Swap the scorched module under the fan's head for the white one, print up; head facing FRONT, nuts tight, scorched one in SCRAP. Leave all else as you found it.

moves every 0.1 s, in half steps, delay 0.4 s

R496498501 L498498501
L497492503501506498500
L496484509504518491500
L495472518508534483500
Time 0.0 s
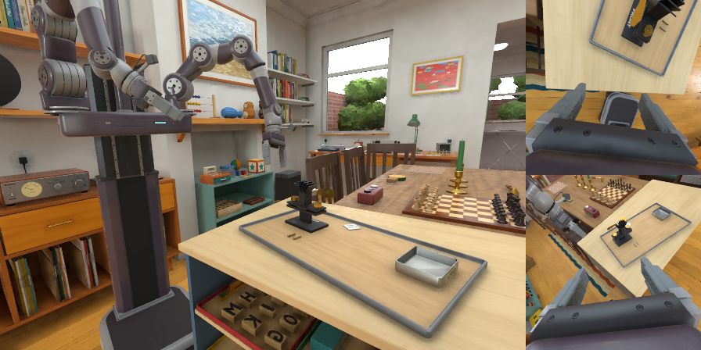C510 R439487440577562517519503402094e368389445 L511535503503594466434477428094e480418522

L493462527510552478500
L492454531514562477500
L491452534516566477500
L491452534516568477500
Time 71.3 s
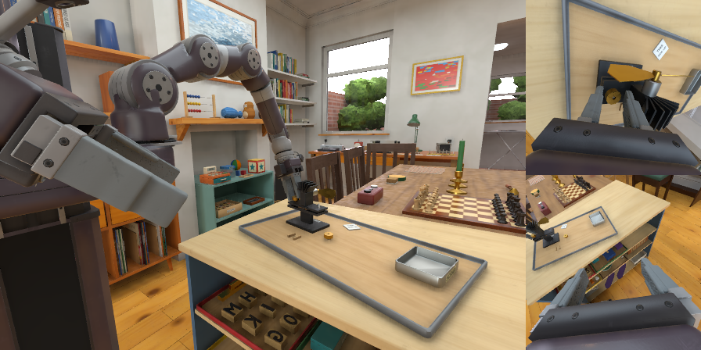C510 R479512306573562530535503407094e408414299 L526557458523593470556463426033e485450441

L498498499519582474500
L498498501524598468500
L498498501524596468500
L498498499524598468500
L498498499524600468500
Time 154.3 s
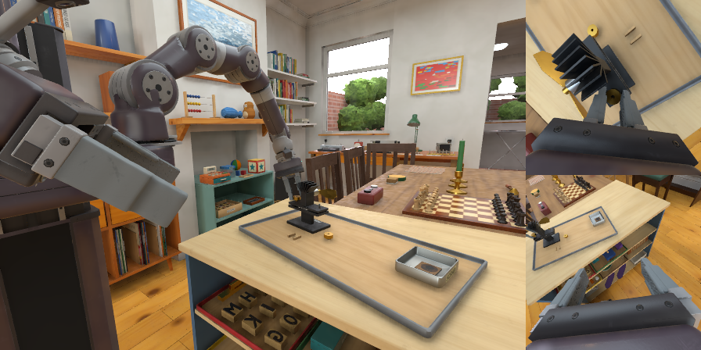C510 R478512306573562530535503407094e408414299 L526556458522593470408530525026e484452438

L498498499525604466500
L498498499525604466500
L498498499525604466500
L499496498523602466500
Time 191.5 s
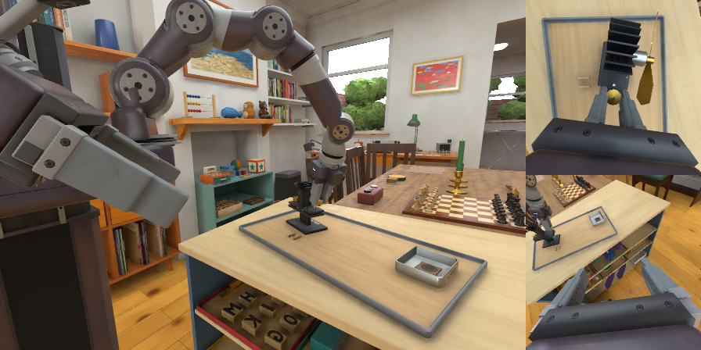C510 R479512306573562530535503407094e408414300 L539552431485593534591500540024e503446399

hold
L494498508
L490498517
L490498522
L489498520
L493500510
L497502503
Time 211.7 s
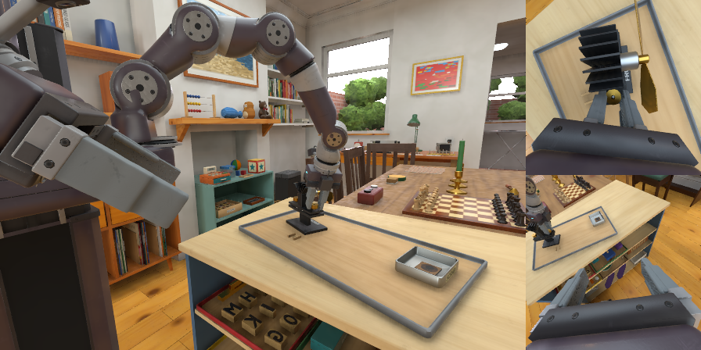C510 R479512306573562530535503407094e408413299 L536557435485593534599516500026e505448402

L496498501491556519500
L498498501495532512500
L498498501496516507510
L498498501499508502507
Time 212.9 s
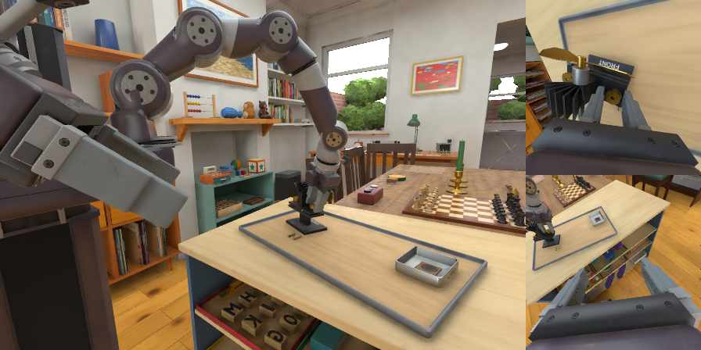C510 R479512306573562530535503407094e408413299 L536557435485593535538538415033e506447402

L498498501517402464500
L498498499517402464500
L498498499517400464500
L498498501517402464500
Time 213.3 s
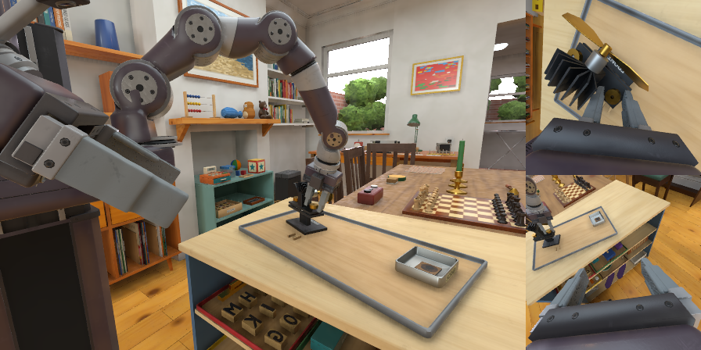C510 R479512306573562530535503407094e408413299 L536556435485593534583531454033e506448402

L498498501517402464500
L498498499517402464500
L498498499517402464500
L498496501517402464500
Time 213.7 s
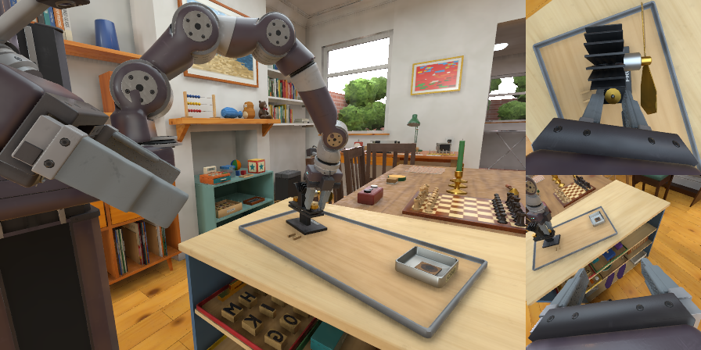C510 R479512306573562530535503407094e408413299 L537557435485593534597506525033e505448402

L496498499517402464500
L498498501516400462500
L498498501516402462500
L498498499517402464500
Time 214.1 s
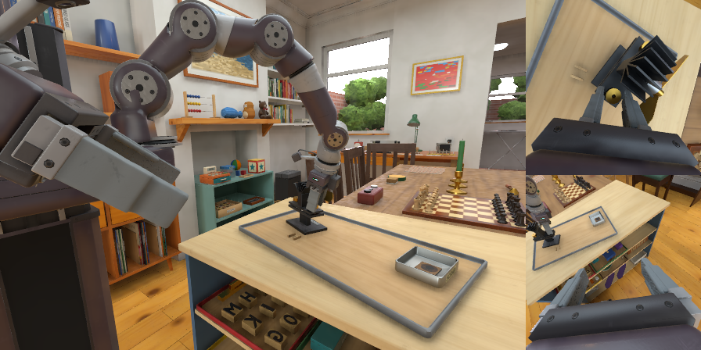C510 R479512306573562530535503407094e408413299 L536557435485593535554478581033e504449402

L498498499515404464500
L498496501515402464500
L498496501517402464500
L496498499517402464500
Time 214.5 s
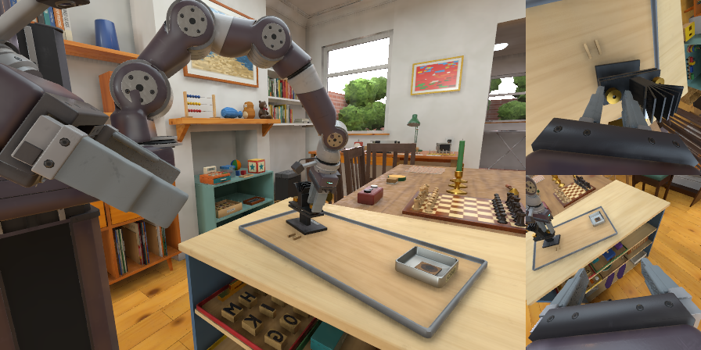C510 R479512306573562530535503407094e408413299 L536557435485593535479463590033e502450401

L498498499517402464500
L498498501517402464500
L498498499517404464500
L498498501515408464500
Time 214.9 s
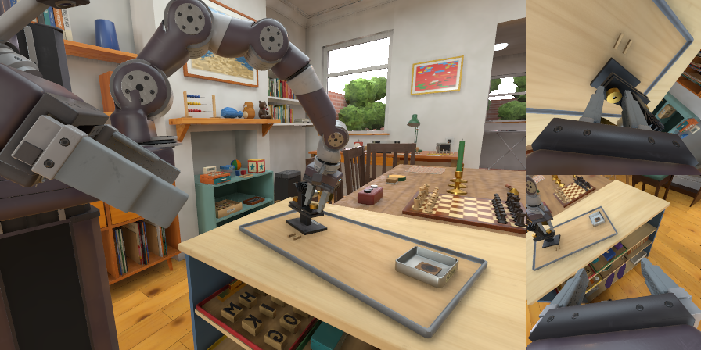C510 R479512306573562530535503407094e408413299 L536557435485593534417469546033e501452401

L498498501510442478500
hold
hold
L498498499499500498497
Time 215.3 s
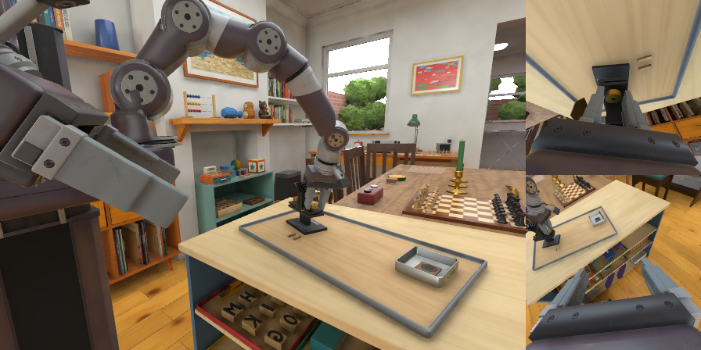C510 R479512306573562530535503407094e408413299 L536557435485593534403493475033e500453400

hold
L498496501500500500497
hold
L498498499500502500497
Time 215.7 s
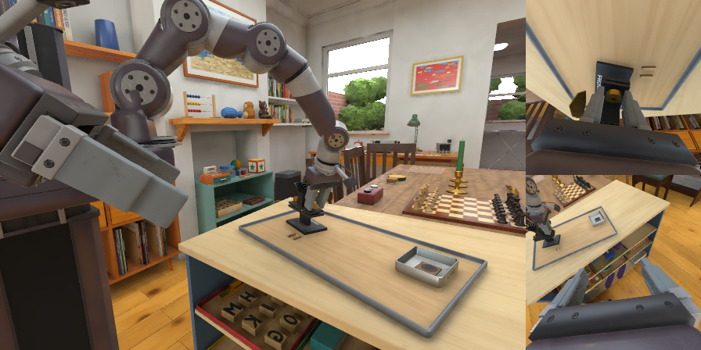C510 R479512306573562530535503407094e408413299 L536557435485593535409500459033e499454400

L498498499
L498498499500500500497
hold
L498498499499506502500
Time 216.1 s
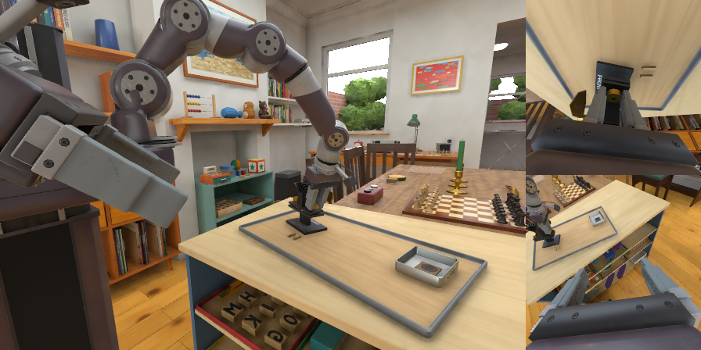C510 R479512306573562530535503407094e408413299 L536557435485593534409500459025e499453400

L498498499492542515496
L498498501486580529508
L498498501484598538500
L498496501485602540508
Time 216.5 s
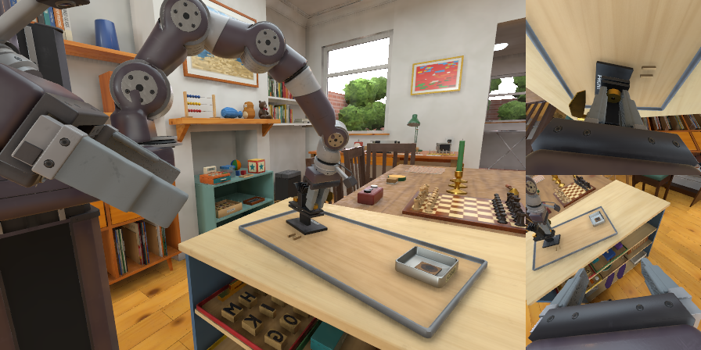C510 R479512306573562530535503407094e408413299 L536557435485593535409500459025e499453400

L498496501484602538508
L498498501482604539500
L496498501482604539508
L496498501484604538500
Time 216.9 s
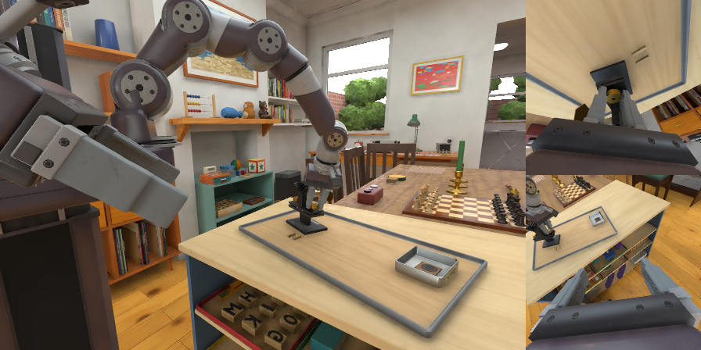C510 R479512306573562530535503407094e408413299 L536557435485593534404479516026e500452401

L496498501484604538500
L498498499484602538500
L498498501484602538500
L498498501484604538500
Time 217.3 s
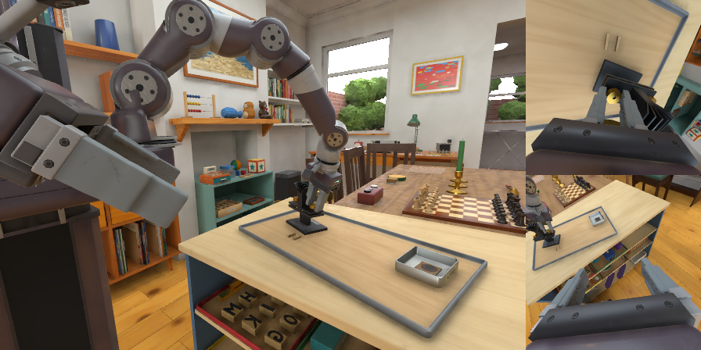C510 R479512306573562530535503407094e408413299 L536557435485593534451463579027e502451401

L498498501482602537500
L498496501482602537500
L496496501484602538500
L496496501486602537500
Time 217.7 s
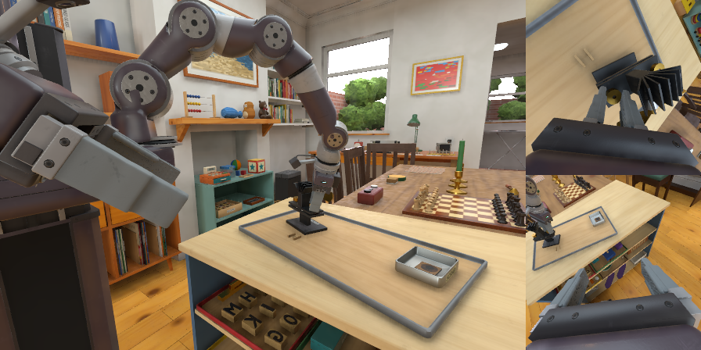C510 R479512306573562530535503407094e408413299 L536557435485593535529471591027e503450402

L498498499483602536500
L498498499483602536500
L498498499484602538500
L498498499484604538500
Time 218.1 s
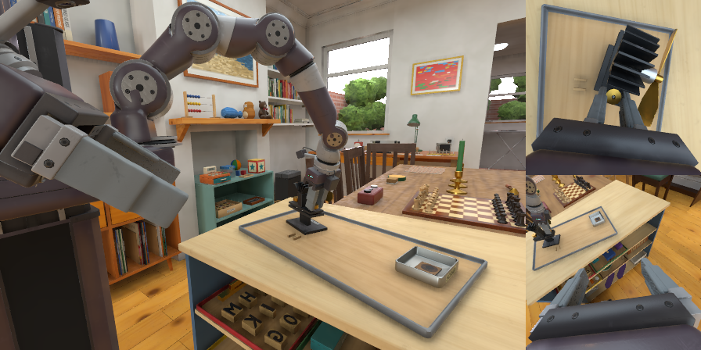C510 R479512306573562530535503407094e408413299 L536557435485593534589498546025e504449402

L496498499482604539500
L496498499483598536500
L496498501488576529500
L498498501492554521500
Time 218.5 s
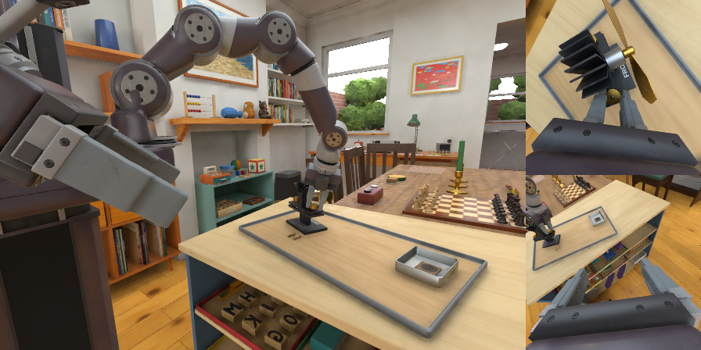C510 R479512306573562530535503407094e408413299 L536557435485593535593525472027e505448402

L498498501495532512500
L498498501497518505510
L498498501499508502507
hold
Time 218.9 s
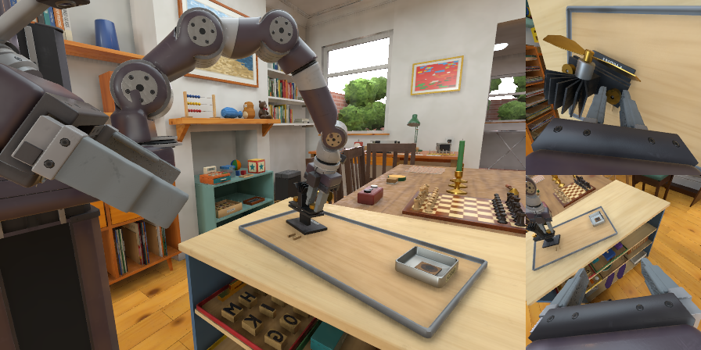C510 R479512306573562530535503407094e408413299 L536557435485593534550537421027e506447403

hold
hold
L496496499
hold
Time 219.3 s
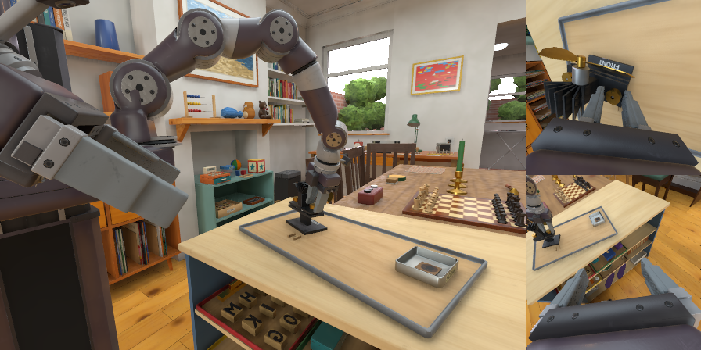C510 R479512306573562530535503407094e408413299 L536557435485593535538538415033e507447403

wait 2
L499498498506460486500
L499498498512420469500
L498498499517404464500
L496498501517402464500
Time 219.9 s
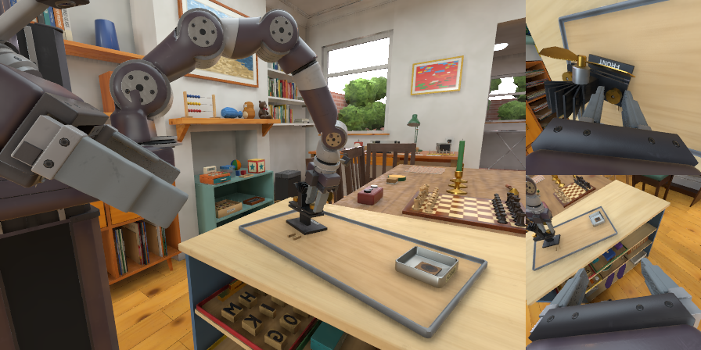C510 R479512306573562530535503407094e408413299 L536557435485593535538538416033e506447403

L498498501517400464500
L498498501517400464500
L498498499517402464500
L498496499517402464500
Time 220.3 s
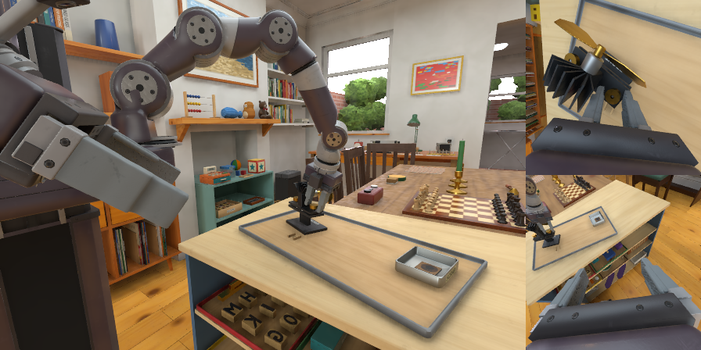C510 R479512306573562530535503407094e408413299 L536557435485593534577533446033e506447402

L498498499517402464500
L498498501517402464500
L498498501517402464500
L498498501517402464500
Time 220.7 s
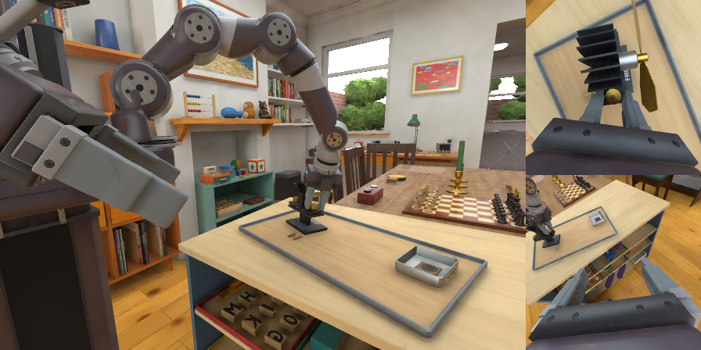C510 R479512306573562530535503407094e408413299 L536557435485593534598510516033e505448402

L498498499517402464500
L498496499516402462500
L498498499517402464500
L498498501517402464500
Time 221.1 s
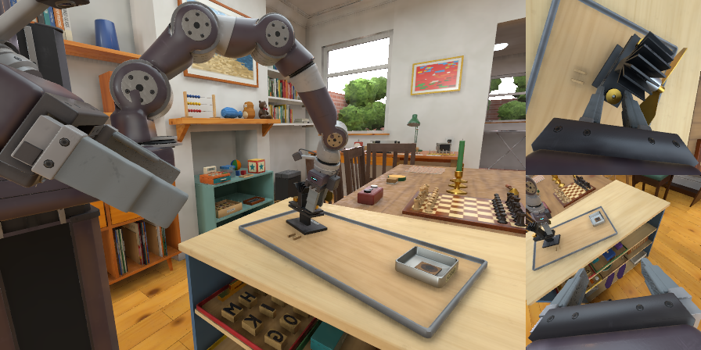C510 R479512306573562530535503407094e408413299 L536557435485593535561481577033e504449402

L498498501517402464500
L498498501516400462500
L498498499516400462500
L498496499517402464500
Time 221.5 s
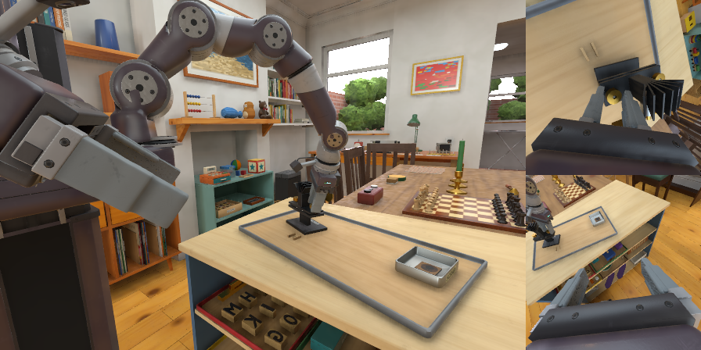C510 R479512306573562530535503407094e408413299 L536557435485593535489464592033e503450401

L498496499515404464500
L498498501516402462500
L496498501517400464500
L498498501515408466500
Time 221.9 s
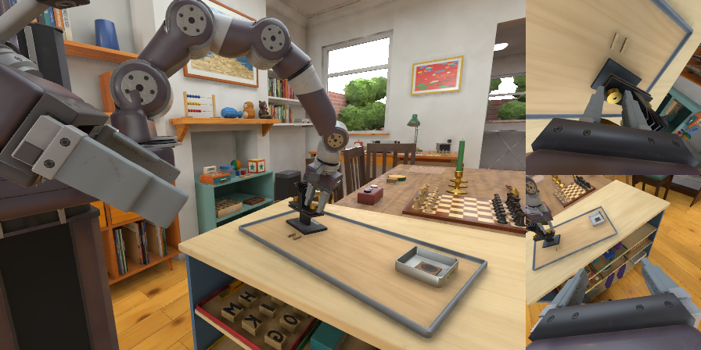C510 R479512306573562530535503407094e408413299 L536557435485593535422467553033e502451401

L498498499510442478500
hold
hold
L498498501499500498497
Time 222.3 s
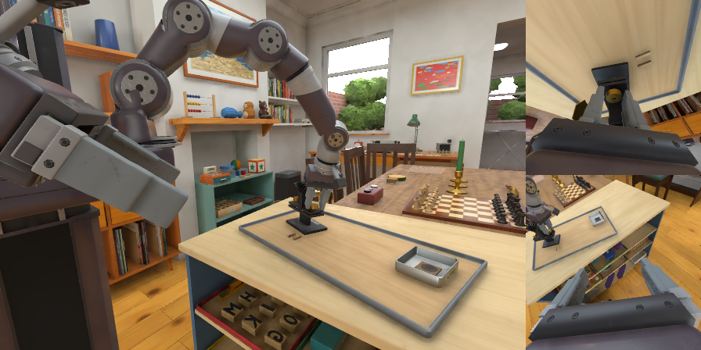C510 R479512306573562530535503407094e408413299 L536557435485593534402490484033e500452401

hold
L498498501500500500500
L498496499500500500497
hold
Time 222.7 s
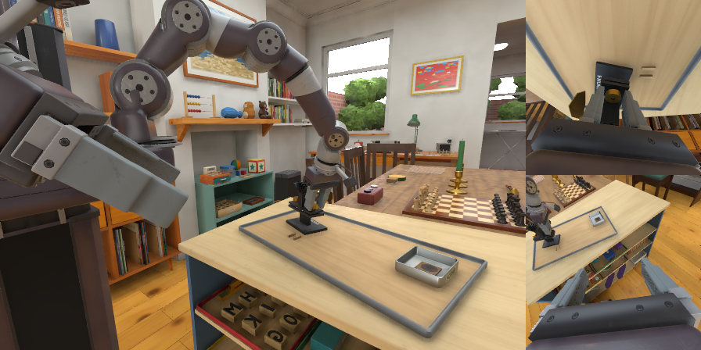C510 R479512306573562530535503407094e408413299 L536557435485593534409500459033e500453400

L498498499500500500497
L498498501
L498498501500500500497
hold
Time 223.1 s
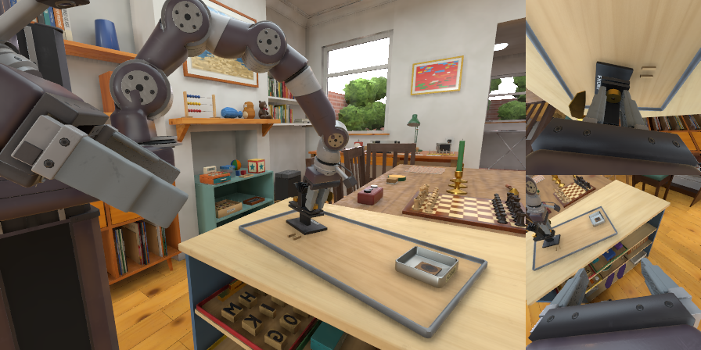C510 R479512306573562530535503407094e408413299 L536557435485593534409500459027e500453401

hold
L498498501499508502496
L498498501494544514508
L498498501488580529500
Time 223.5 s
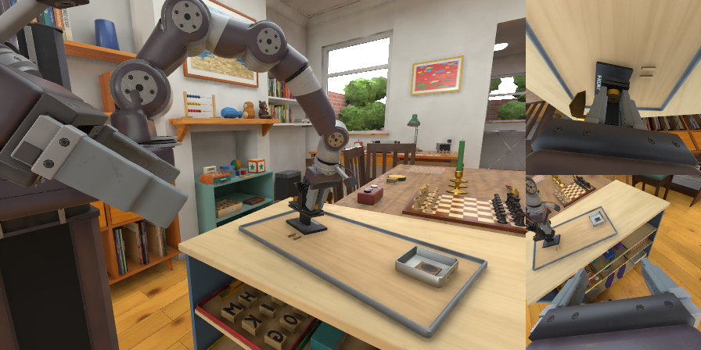C510 R479512306573562530535503407094e408413299 L536557435485593534409500459025e500453401

L496498501484598538500
L496498501483602540508
L496498501485602540508
L498498501484602538508
L498498501484604538500
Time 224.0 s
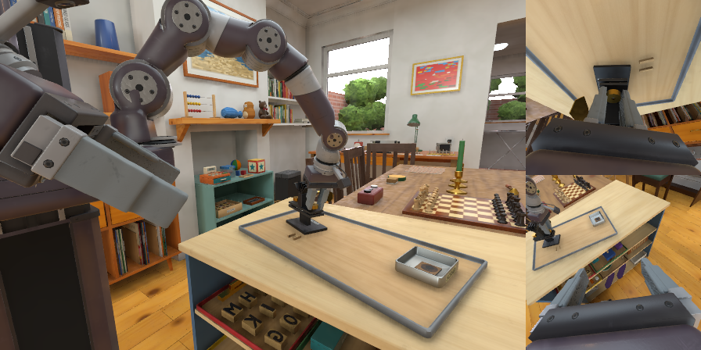C510 R479512306573562530535503407094e408413299 L536557435486593535401490488026e500452401

L496498501484602538500
L496498499484602538500
L496498499482602539500
L498498501482602539500
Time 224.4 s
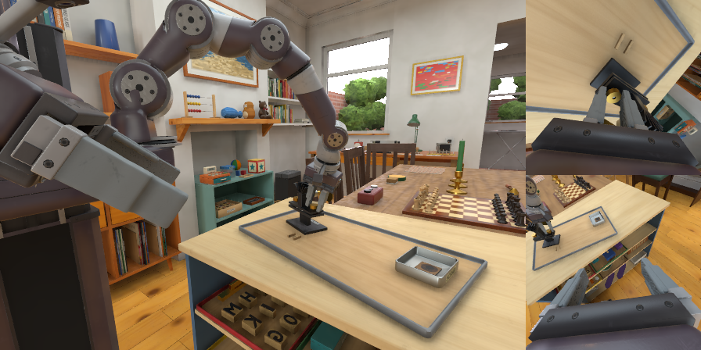C510 R479512306573562530535503407094e408413299 L536557435485593534427466560027e502451401

L498498501482602539500
L498498501483602536500
L498496501483602536500
L498496501484604538500
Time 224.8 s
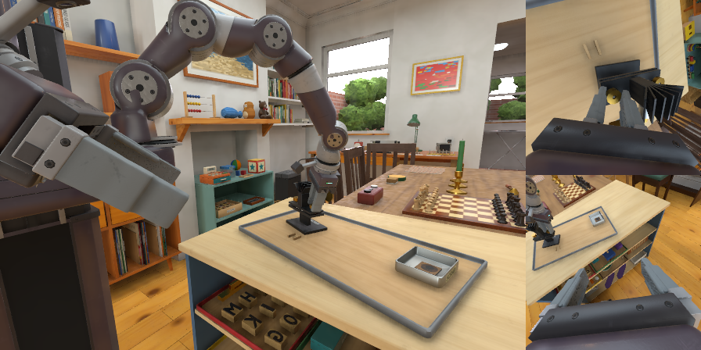C510 R479512306573562530535503407094e408413299 L536557435485593534499465594027e503450402

L498498501484602538500
L498498499483602536500
L498498499482602537500
L498498499482604539500
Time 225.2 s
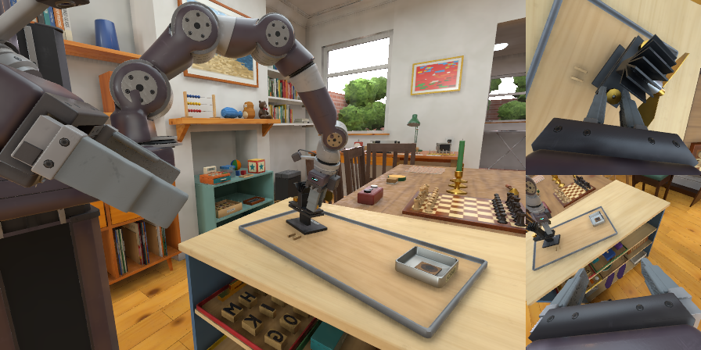C510 R479512306573562530535503407094e408413299 L536557435485593534571486569026e505449402

L496498501484602538500
L496498501484604538500
L496498501483600536500
L496498499488578529500
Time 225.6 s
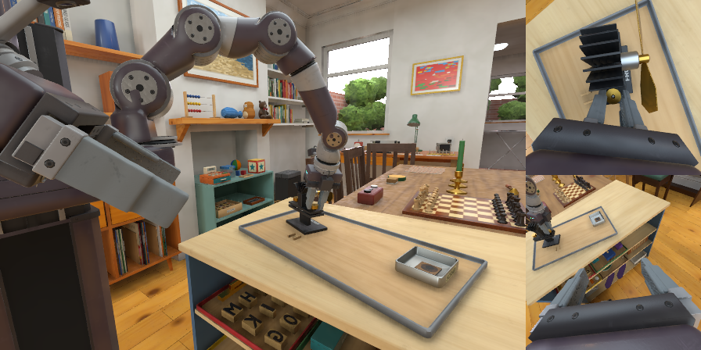C510 R479512306573562530535503407094e408413299 L536557435485593534599516500026e506448402

L496498499491554519500
L498498499495532512500
L498498501496516507510
L498498501499508502507
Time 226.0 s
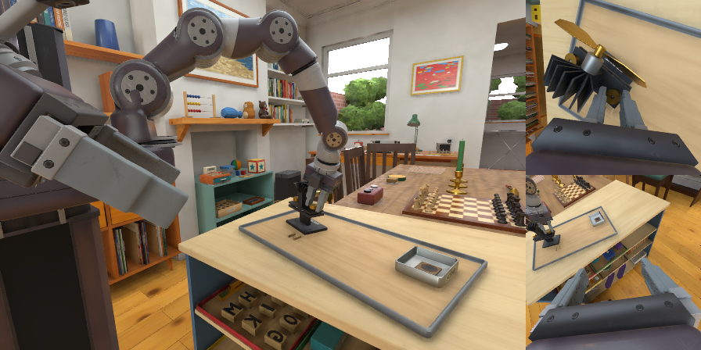C510 R479512306573562530535503407094e408413299 L536557435485593534564535432027e506447403

L498498501500502500500
hold
hold
hold
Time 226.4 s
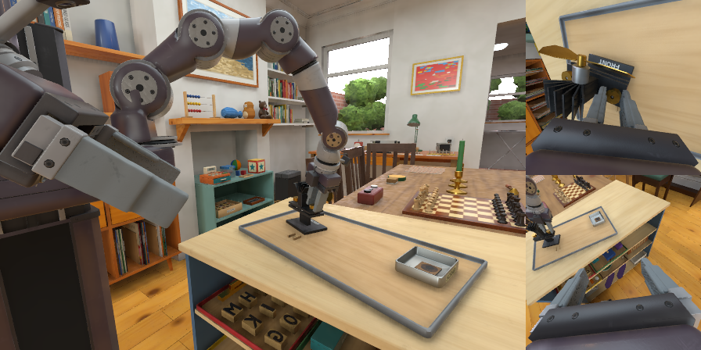C510 R479512306573562530535503407094e408413299 L536557435485593534539538416028e507447403

L498496499506460486500
L498496499512420469500
L498498499517404464500
L496498499517400464500
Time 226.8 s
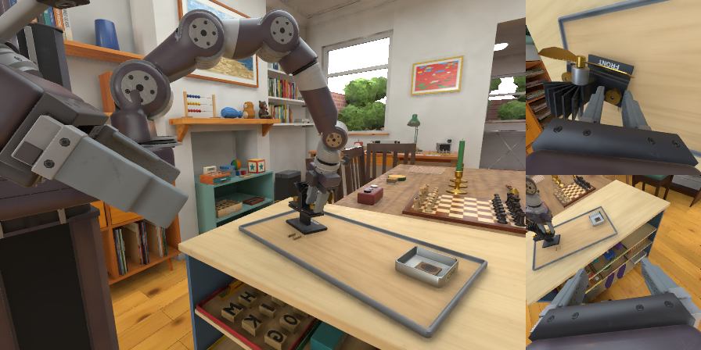C510 R479512306573562530535503407094e408413299 L536557435485593535538538416033e507447403

L498498499517400464500
L498498501517402464500
L498498501517402464500
L498498501517402464500
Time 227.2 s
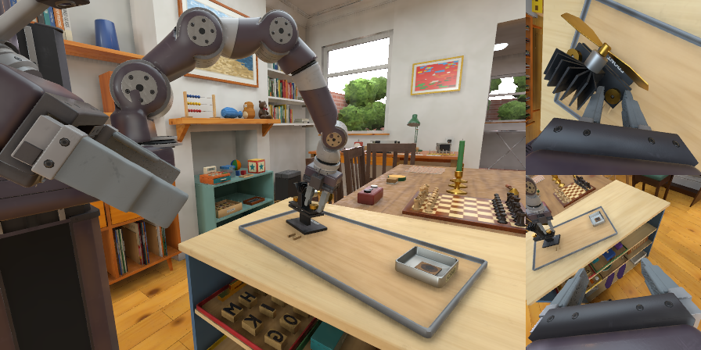C510 R479512306573562530535503407094e408413299 L536557435485593534583531453033e506447403

L498498499517402464500
L498498499517402464500
L498496501517402464500
L498496501517402464500
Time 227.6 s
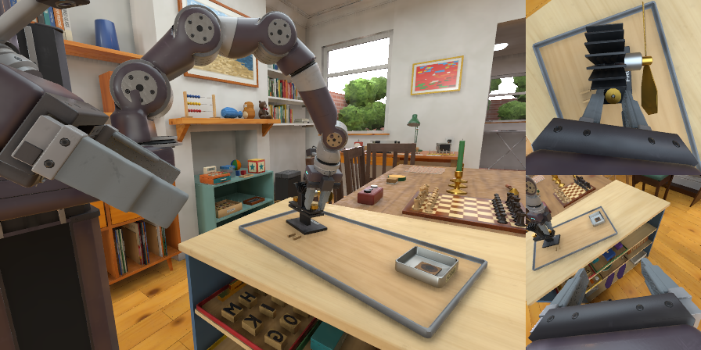C510 R479512306573562530535503407094e408413299 L536557435485593534597506525033e505448402

L498498499517402464500
L498498499515402464500
L498498501516402462500
L496498501517402464500
